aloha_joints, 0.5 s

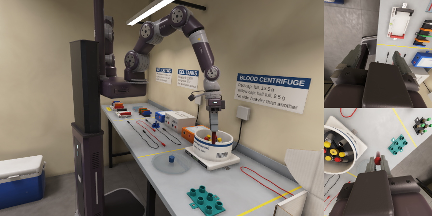R joints 73 34 26 93 -20 18 -6, 169 -616 226, -4 -21 -98, -75 -64 17, 18. L joints 62 3 34 118 0 26 8, 191 432 296, 0 0 -100, 94 -34 0, 94. Torso joints 862. Base. Camera -461 -993 464, 65 73 -23, 76 -65 5
[1.078, 0.055, 0.589, 2.056, 0.000, 0.447, 0.148, 1.00, 1.268, 0.587, 0.447, 1.623, -0.342, 0.312, -0.102, 0.19, 0.862, 0.000, 0.000, 0.000]

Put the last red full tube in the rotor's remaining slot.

[1.078, 0.055, 0.589, 2.056, 0.000, 0.448, 0.148, 1.00, 1.153, 0.558, 0.475, 1.655, -0.494, 0.282, -0.220, 0.14, 0.862, 0.000, 0.000, 0.000]
